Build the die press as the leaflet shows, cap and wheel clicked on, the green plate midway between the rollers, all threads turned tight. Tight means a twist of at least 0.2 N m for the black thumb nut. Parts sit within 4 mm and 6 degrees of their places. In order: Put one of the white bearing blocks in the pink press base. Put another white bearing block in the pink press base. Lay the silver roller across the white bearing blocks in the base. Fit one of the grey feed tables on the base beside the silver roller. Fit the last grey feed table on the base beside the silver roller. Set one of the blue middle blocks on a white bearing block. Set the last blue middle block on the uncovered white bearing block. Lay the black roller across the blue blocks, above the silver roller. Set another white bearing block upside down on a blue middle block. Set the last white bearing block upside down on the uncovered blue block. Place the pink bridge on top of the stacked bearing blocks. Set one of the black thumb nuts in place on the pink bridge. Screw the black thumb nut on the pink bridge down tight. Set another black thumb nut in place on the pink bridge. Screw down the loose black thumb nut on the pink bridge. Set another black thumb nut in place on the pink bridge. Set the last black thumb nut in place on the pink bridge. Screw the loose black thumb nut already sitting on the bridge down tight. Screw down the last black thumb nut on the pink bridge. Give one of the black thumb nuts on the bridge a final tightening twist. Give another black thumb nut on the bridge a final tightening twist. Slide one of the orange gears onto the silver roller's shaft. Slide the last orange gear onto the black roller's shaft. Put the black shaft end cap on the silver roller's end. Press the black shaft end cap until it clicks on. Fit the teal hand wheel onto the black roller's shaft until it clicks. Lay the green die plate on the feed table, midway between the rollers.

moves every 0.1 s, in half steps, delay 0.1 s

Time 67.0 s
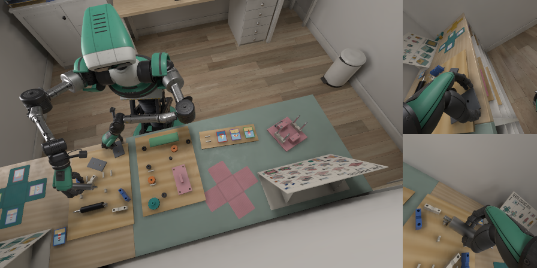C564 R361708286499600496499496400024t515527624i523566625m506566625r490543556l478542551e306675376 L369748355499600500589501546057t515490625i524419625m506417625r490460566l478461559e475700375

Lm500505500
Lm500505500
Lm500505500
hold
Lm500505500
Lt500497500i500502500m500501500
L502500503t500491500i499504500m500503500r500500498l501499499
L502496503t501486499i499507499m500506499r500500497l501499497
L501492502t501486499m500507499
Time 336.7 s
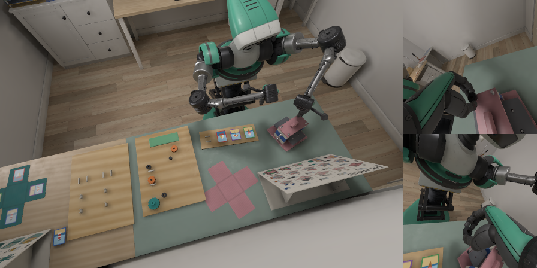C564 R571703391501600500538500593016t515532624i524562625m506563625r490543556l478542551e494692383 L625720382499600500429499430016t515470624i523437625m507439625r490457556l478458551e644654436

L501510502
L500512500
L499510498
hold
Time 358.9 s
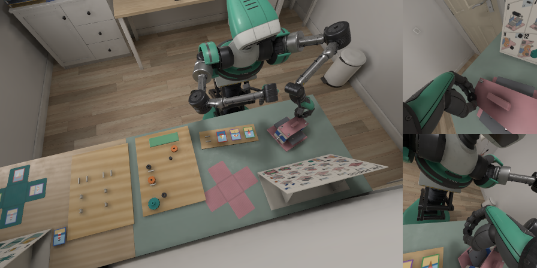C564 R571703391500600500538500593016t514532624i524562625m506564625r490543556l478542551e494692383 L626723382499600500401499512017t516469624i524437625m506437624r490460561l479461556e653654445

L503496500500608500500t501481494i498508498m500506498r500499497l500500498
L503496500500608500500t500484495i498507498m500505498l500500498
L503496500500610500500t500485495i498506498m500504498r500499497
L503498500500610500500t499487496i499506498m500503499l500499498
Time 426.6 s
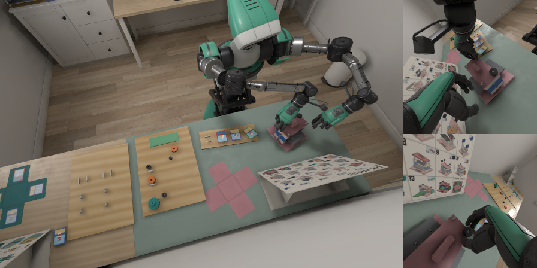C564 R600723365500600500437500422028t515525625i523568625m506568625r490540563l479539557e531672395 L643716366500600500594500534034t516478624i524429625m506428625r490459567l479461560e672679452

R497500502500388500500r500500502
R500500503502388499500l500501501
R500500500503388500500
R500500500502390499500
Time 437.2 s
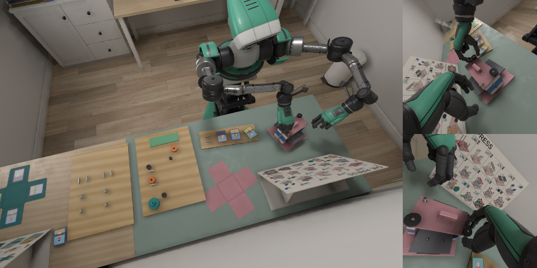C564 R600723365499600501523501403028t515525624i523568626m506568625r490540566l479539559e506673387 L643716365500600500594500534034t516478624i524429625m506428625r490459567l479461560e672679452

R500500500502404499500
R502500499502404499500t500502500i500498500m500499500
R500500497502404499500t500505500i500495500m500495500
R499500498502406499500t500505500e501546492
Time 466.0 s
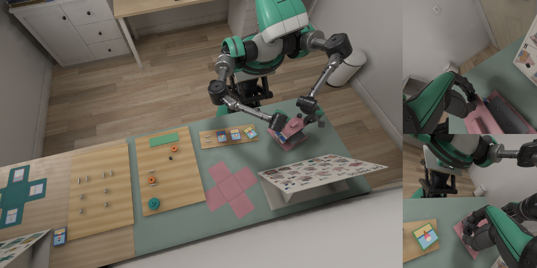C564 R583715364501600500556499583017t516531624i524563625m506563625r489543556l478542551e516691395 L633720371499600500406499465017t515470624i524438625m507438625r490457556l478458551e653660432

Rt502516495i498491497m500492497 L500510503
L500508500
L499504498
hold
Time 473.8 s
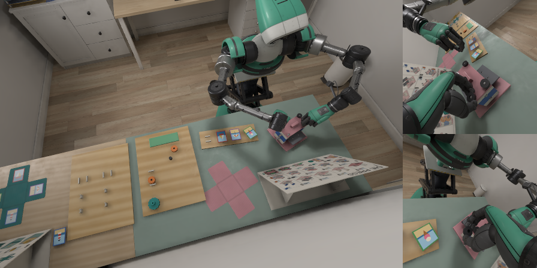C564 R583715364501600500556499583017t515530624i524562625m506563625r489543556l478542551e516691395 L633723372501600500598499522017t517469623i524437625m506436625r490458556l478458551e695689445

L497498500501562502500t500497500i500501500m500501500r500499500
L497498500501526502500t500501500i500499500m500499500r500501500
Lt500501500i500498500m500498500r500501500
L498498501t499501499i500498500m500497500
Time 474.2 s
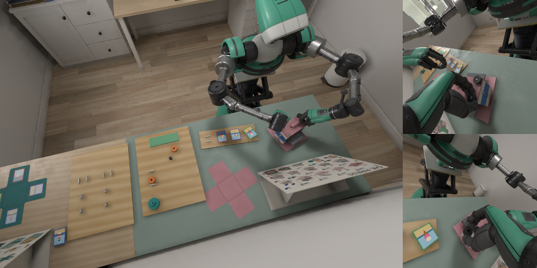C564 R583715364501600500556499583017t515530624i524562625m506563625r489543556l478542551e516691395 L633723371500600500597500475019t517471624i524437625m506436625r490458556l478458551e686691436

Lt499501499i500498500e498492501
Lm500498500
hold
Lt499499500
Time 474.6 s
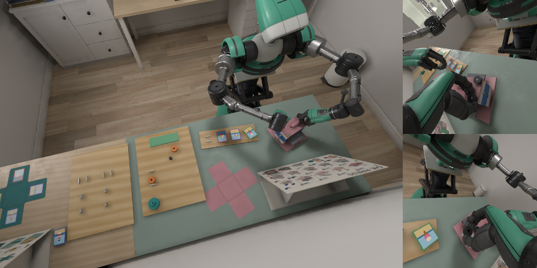C564 R583715364501600500556499583017t515530624i524562625m506563625r489543556l478542551e516691395 L633722371500600500597500474024t517473623i524435625m506433625r490458556l478458551e685690436

hold
Lt499498500
L500500500499466498500
L500500500499422498500
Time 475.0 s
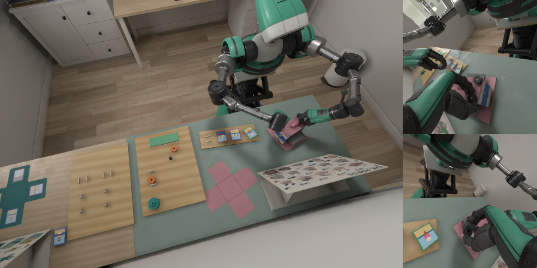C564 R583715364501600501556499583017t515530624i524562625m506563625r489543556l478542551e516691395 L633722371500600500597500474025t517473623i524435625m506433625r490458556l478458551e685690436

L503498500500396500500e568486569
L502498499500388500500
L500496500498392501500t501501500l500500501
L498498501498398501500e527464547
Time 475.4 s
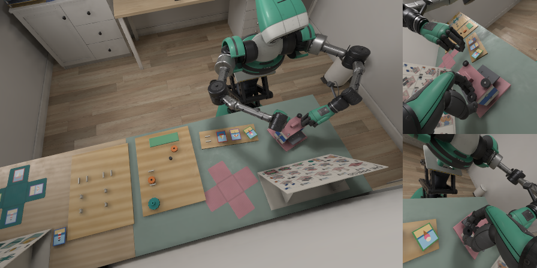C564 R583715364501600500556499583017t515530624i524562625m506563625r489543556l478542551e516691395 L633723371501600501595499531024t516472623i524434625m506433625r490458556l478458551e698688448

L499498498498402501500
L499498498497402500500i500499500r500500502l500501501
L500498500500400500500t499501500l500500501e481454494
L498498501500396500500l500500501
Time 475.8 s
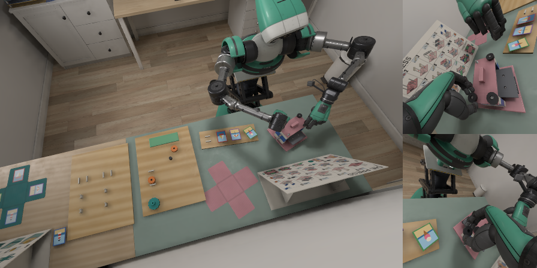C564 R583715364501600500556499583017t515530624i524562625m506563625r489543556l478542551e516691395 L633723371500600500539500592025t517473623i524434625m506433625r490459557l478458552e700680454

L497498500500390500500r500500502l501500501e447452459
L499498498499388498500i500499500l500500501
L499498498499386498500t499501501m500499501r500500502l501502503e418462439
L497500500502386499500t500500501r500500502l501502503
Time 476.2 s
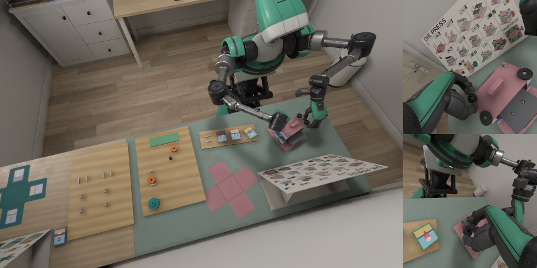C564 R583715364501600500556499583017t515530624i524562625m506563625r489543556l478542551e516691395 L633723371499600500462500593026t516474623i524433625m506433625r490459559l478458553e691670447

L498500501502386499500e409486441
L498502501502388499500r500500502l501501503e397474452
L498500501502388499500t500497500i500501501m500504500r500501505l500501504e395472463
L498496504502386499500t500495500i500503501m500506500e408494466
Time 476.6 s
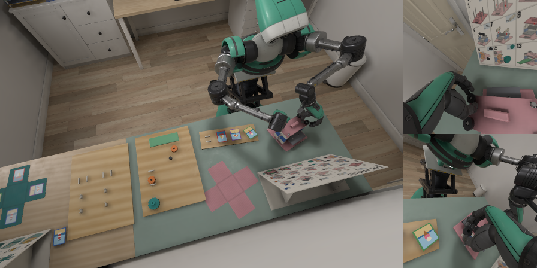C564 R583715364501600501556499583017t515530624i524562625m506563625r489543556l478542551e516691395 L633723370499600499406500534027t515475624i524432625m506432626r490459561l479460556e672665436

L498498504502398499500e423506473
L498500501500446500500t500496499i500502499m500502499
L500498500500500500500t501486496i499506498m500507497r500500498l501499498
L500498500500554500500t503477492i498510497m499512495r500500497
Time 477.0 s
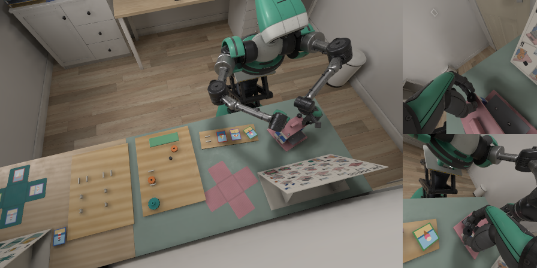C564 R583715364501600500556499583017t515530624i524562625m506563625r489543556l478542551e516691395 L633723371500600500405500470021t515471625i524435626m506435626r490460566l478461560e657664431

L500498500500592500500l501499497e553468535
L502496499500608500500t502485496i499506499m500509497r500500497l501500497
L502496499500610500500t501485495i500507498m500509496r500500497
L502498499500610500500t501483495l500500498
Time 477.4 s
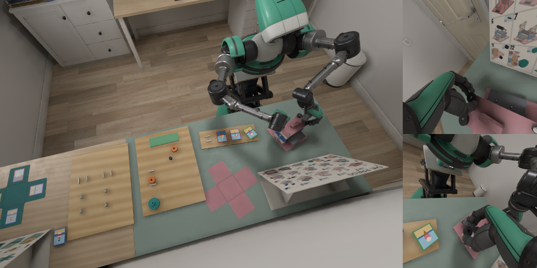C564 R583715364501600500556499583017t515530624i524562625m506563625r489543556l478542551e516690396 L633723371500600500403500525017t516469624i523437625m506437625r490460563l479460557e666660437

L502496499500610500500t500484495i499506498m500508497r500500497l500500498
L503496498500610500500t500486496i499503499m500506498l500500498
L503496498500608500500t500488496m500505498r500499497l500499498e582534554
L503496498500608500500t499489497i500502499l500499498
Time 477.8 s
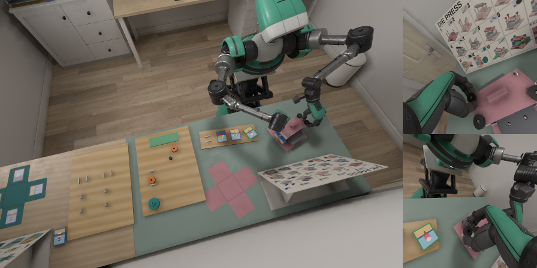C564 R583715364501600500556499583017t515530624i524562625m506563625r489543556l478542551e516691396 L633723371500600501452499588017t516470624i523438625m506437625r490460559l479460554e686663447

L503498498501608502500t498490497m501504498r500499498l500499498e559548539
L503498498500604503500i500502499r500499498
L502498499500598503500t498489497l500499499
Re500498500 L500498497500596503500t498487496i499503499m500505498r499499499e519568489
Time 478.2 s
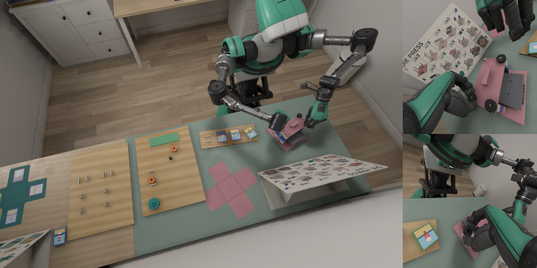C564 R583715364501600500556499583017t515530624i524562625m506563625r489543556l478542551e516691395 L633723371501600501520499598018t517470624i524437625m506437625r490459557l478459552e698672455

L500498497501598502500t498486496i499505499m500507497r499498499e506586471
L502498499502602503500
L500498500502606503500t498485495i499506499r500499500
L498498501502610503500t498486496
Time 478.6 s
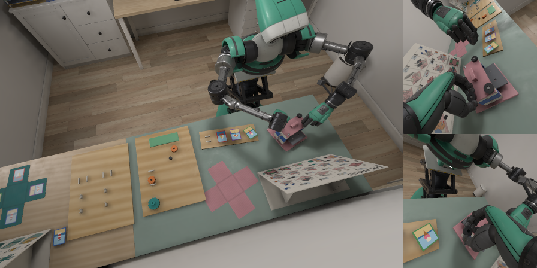C564 R583715364501600500556499583017t515530624i524562625m506563625r489543556l478542551e516690396 L633723371501600500586499552017t517469624i524437625m507437625r490457556l478458551e699687450

L498498501501610502500t498488496i499505498
L497498502501584502500t499494499i499502500m500504499e437504442
L497498502503544500500t501500500i500499500m500501500
L497498502503516500500t500501500m500499500
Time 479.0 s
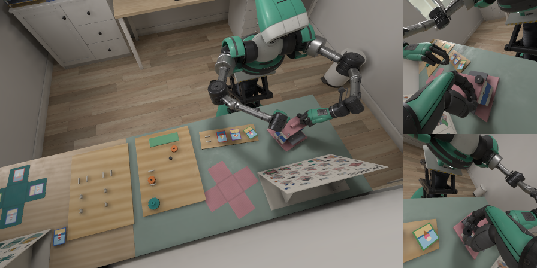C564 R583715364501600500556499583017t515530624i524562625m506563625r489543556l478542551e516690396 L633723371500600499598499481018t516469624i524437625m507436625r490457556l478458551e687691437

Lt500501500i500498500m500498500
Lt500501500i500497500m500497500
Lt500502500i500496500m500497500
Li500498500
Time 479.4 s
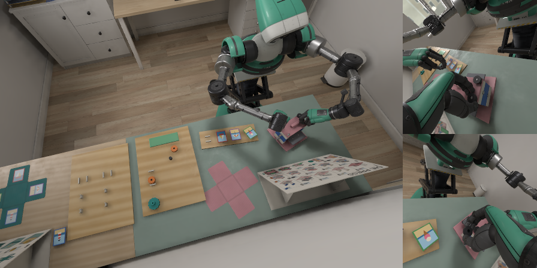C564 R583715364501600500556499583017t515530624i524562625m506563625r489543556l478542551e516690396 L633723371500600500597500474023t517472625i524435625m507434626r490457556l478458551e685691436

Lt500501499
hold
L500500500500470500500
L502500499500426500500e558492552
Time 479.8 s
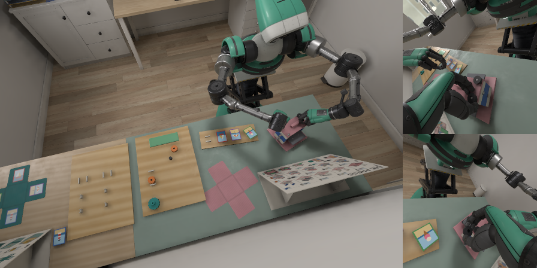C564 R583715364501600500556499583017t515530624i524562625m506563625r489543556l478542551e516690396 L633723371500600500597500476026t517474624i524432625m507432626r490457556l478458551e685691436

L503498500499398498500
L500498500500390500500t499500500m500498500r500501501l500501501
L499496498498390501500r500502504l500500503
L499496498497394500500t499501501i500499500r500501503l500501504e530460550
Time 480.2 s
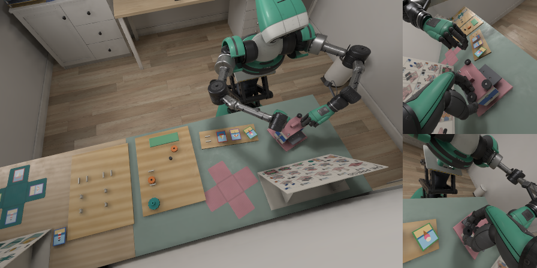C564 R583715364501600500556499583017t515530624i524562625m506563625r489543556l478542551e516690396 L633723371501600501588499548027t517474624i524432625m507432625r490458556l478459552e697689447

L500498500497398500500t499501501r500501506
L500498500498400501500l501502504
L500498500498400501500t499500500r500500504
L497498500500396500500r500500502l501501503e464452475
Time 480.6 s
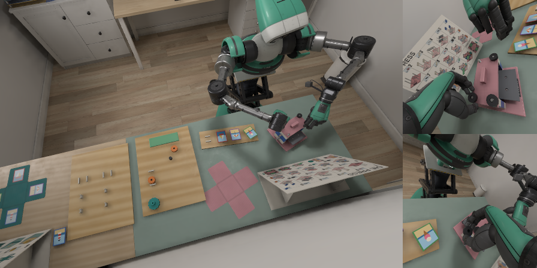C564 R583715364501600500556499583017t515530624i524562625m506563625r489543556l478542551e516690396 L633723371500600500531500595028t516475625i524432625m507432625r490459563l478460556e701680454

L497498500500390500500r500500502
L499498498499388498500l500500502
L499498498499386498500r500500502e420464439
L498500501502386499500r500501501
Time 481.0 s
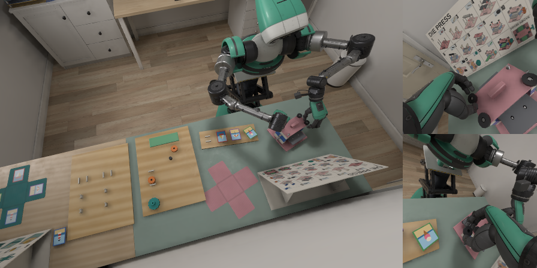C564 R583715364501600500556499583017t515530624i524562625m506563625r489543556l478542551e516691395 L633723371499600499453500588028t515475625i524432625m507432625r490459565l478461559e691672447

L498500501502386499500e408486439
L497502502502388499500e400474452
L497500502502388499500t500496500i500503500m500503500e398472463
L497496502502386499500t500494500i500505500m500505500e399484468
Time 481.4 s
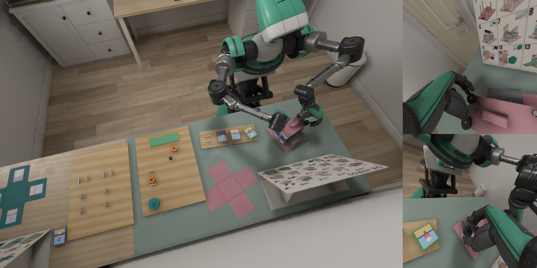C564 R583715364501600500556499583017t515530624i524562625m506563625r489543556l478542551e516690396 L633723371500600499403500524028t515475624i524432625m507432625r490460566l478461560e672666435

L497498502502400499500e419504471
L498498501500446500500t501495498i499502499m499502499
L501500502500500500500t502487496i499504498m499506497r500499498l501500498
L501500502500554500500t502481493i498508497m499510495r500500497
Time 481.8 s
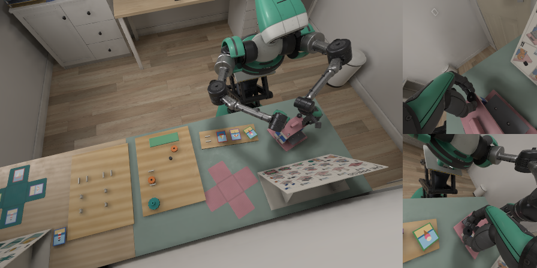C564 R583715364501600500556499583017t515530624i524562625m506563625r489543556l478542551e516691395 L633723370500600500405500469020t515470624i524436625m506434625r490460566l478461560e657665430

L501498502500592500500t502477491i499510497m500511495l501499497e553468535
L501496502500608500500t502472489i498511497m500512495r500500497
L503496500500610500500t502472488i498511496m499513494r500500497l501500498
L504496499500610500500t501471488i498512496m499514495l500500498
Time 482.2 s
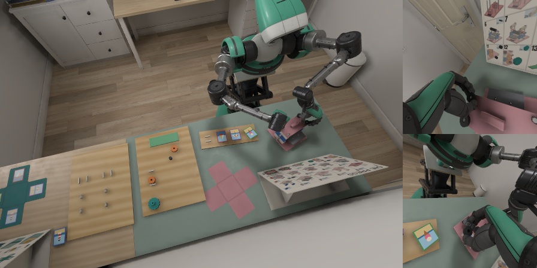C564 R583715364501600500556499583017t515530624i524562625m506563625r489543556l478542551e516691395 L633723371500600500406500534016t516468623i523438624m507436624r490460562l479460556e667661436

L504496499500610500500t501474489i499511496m499513495r500500497l500500498
L504496499500610500500t500476490i499509497m500510496l500500498
L504496499500610500500t499479492i499507498m500509496r500499497l500499498e583534555
L506496498500610500500t498482494i499505499m500507498l500499498
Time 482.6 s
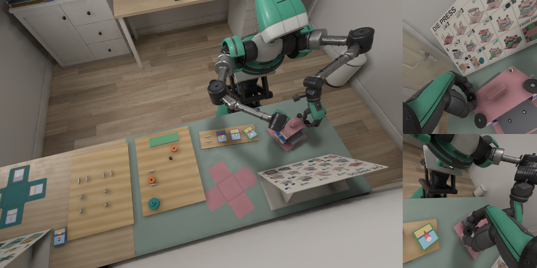C564 R583715364501600500556499583017t515530624i524562625m506563625r489543556l478542551e516691395 L632723371500600501461499592016t516469624i523439624m505437624r490460559l479460554e686664447

L506496498498608501500t498484495i500505499m500506498r500499498l500499498e561548542
L506496498498604501500t497486496i500504499m500505498l500499498
L505498496500598503500t497488496i500503499m501504498r500499499
L504498495500596503500t496490497i499502499
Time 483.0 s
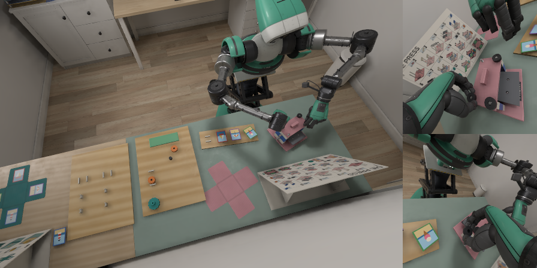C564 R583715364501600500556499583017t515530624i524562625m506563625r489543556l478542551e516690396 L632723372501600501538499593017t516469624i524438625m506436625r490459557l478459551e698673455

L504498495500596503500m500504499r499499499e503568473
L502498496501598502500t496488496i499503499r499499499
L502500496501604502500t497485495i499504499m499506498
L500498497501610502500t497484495i499505499
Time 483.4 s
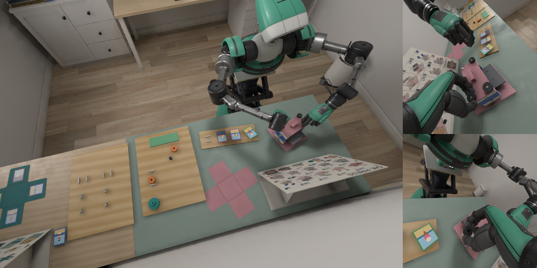C564 R583715364501600500556499583017t515530624i524562625m506563625r489543556l478542551e516691396 L633723372501600501589499545018t516469624i523437625m506436625r490458556l478458551e699685450

L499498498501612502500m500507497e432518428
L497498500500588503500t498492498i500503499m500504499
L496498498501548502500t500501500i500500499m501500500
Lt500501500i500499500m500499500
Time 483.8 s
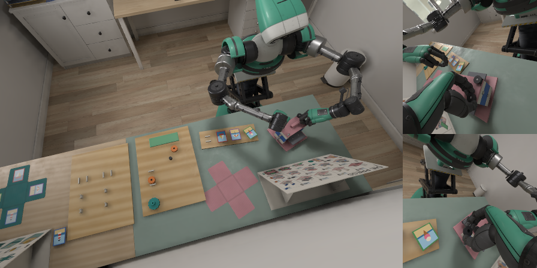C564 R583715364501600500556499583017t515530624i524562625m506563625r489543556l478542551e516691395 L633723371500600499597500478018t515469624i524438625m506436625r490458556l478458551e688690438

L497498500501504502500t500501500i500498500m500498500
Lt499501500i500497501m500497500
Lt499501499i500497500m500497500
Lt499501499i500499500
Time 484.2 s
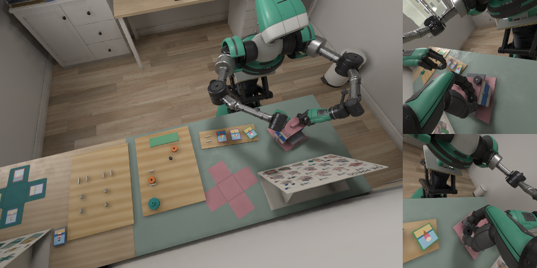C564 R583715364501600500556499583017t515530624i524562625m506563625r489543556l478542551e516691395 L633722371500600500597500474023t517472624i524435625m506433625r490458556l478458551e686690436

hold
Lt499500500
hold
Lt499499500
L500500500499476498500t499499500
L502500499499430498500e553490548
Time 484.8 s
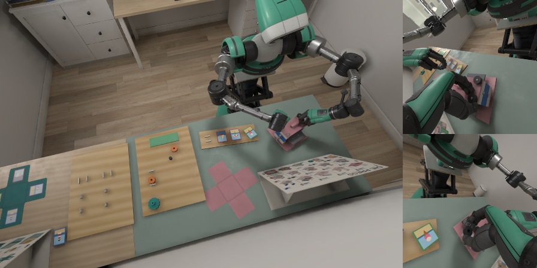C564 R583715364501600500556499583017t515530624i524562625m506563625r489543556l478542551e516691395 L633722371500600500597500476025t516474624i524434625m506432625r490458556l478458551e685690436

L503500500500398500500
L501498502500390500500
L500498500500392500500e544470559
L500496497498396501500
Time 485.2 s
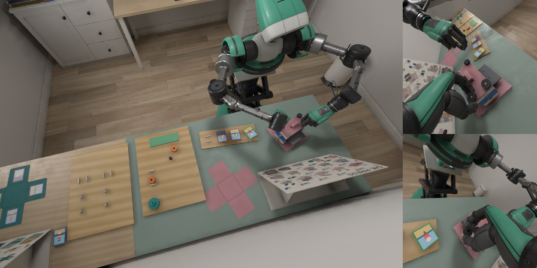C564 R583715364501600500556499583017t515530624i524562625m506563625r489543556l478542551e516690396 L633723371501600501593499537025t515473624i524434625m506432625r490458556l478458551e697688447

L499498498498400501500t500501500r500501501l500501501
L500498500497402500500e497454517
L500498500497402500500i500499500r500501502
L497498500500398500500r500500503l500500503e466448481
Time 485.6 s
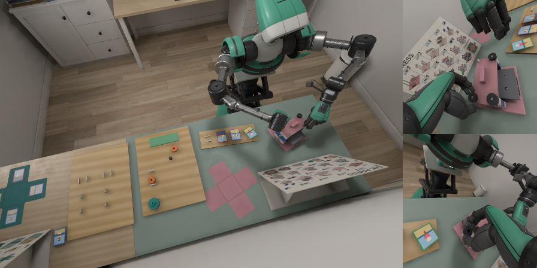C564 R583715364501600501556499583017t515530624i524562625m506563625r489543556l478542551e516690396 L633723371500600500543500590025t515473624i524434625m506432625r490458557l478459552e700679455

L497498500500392500500t500501500i500498500r500501503l501500503
L499498498500386500500l501500503
L499500498500386500500r500500502l500500503e422464441
L498500501502386499500r500500502l500500502
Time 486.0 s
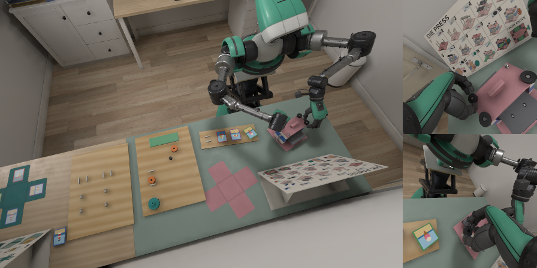C564 R583715364501600500556499583017t515530624i524562625m506563625r489543556l478542551e516690395 L633723371499600500456500590028t515475624i524432625m506432625r490460560l478459555e691669448

L498498501502386499500r500500502e408484439
L498500501502386499500r500500502l501500501e402486445
L497502502502388499500t500499501i500500501m500502500r500500504l501502503e401488454
L497500502502388499500t500501500i500503500m500505500e406498460
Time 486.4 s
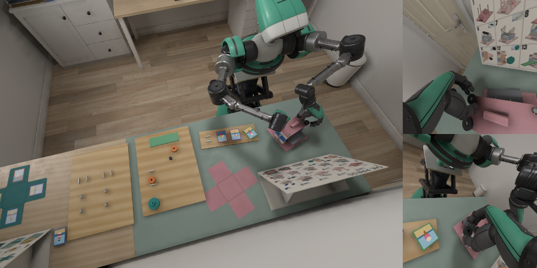C564 R583715364501600500556499583017t515530624i524562625m506563625r489543556l478542551e516690395 L633723370499600499404500528028t515475624i524432625m506432625r490459563l478459557e673665437

L497500502502392499500i500504500e416508467
L498500501502434499500t500499500i500501500m500500499r500500501
L498500501500488500500t501488498i499503499m500504498r500500499l500500499
L501498502501546502500t503473492i499510497m499511495r500500497l501499498
